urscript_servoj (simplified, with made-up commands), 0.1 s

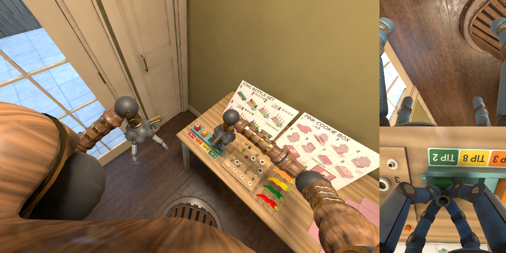R joints 39 44 -92 103 45 -98 46, 570 -53 101, 0 0 -100, 96 28 0, 18, tips 0 -18 178, 19 1 178, 0 19 178, -18 1 179. L joints -82 -52 77 147 58 -115 136, 365 341 268, -1 0 -100, 0 -100 0, 195, tips 0 110 179, 110 0 179, 0 -110 179, -110 0 179. Torso joints 522. Base. Camera 104 23 935, 53 16 -83, 29 -96 0
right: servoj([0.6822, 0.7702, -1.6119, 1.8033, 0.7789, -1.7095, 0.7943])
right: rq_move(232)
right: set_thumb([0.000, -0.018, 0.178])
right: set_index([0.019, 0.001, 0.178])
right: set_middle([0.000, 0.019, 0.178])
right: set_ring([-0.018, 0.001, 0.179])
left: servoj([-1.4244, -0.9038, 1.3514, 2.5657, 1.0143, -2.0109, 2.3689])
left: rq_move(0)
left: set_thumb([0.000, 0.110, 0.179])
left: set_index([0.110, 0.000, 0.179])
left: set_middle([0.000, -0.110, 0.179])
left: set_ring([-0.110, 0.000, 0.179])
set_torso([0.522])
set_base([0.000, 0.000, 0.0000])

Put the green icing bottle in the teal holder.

right: servoj([0.6877, 0.7650, -1.6203, 1.7993, 0.7665, -1.6972, 0.7905])
right: rq_move(251)
right: set_thumb([0.000, -0.005, 0.170])
right: set_index([-0.003, 0.001, 0.165])
right: set_middle([0.000, -0.002, 0.166])
right: set_ring([0.002, 0.002, 0.166])
set_base([0.000, 0.000, 0.0001])
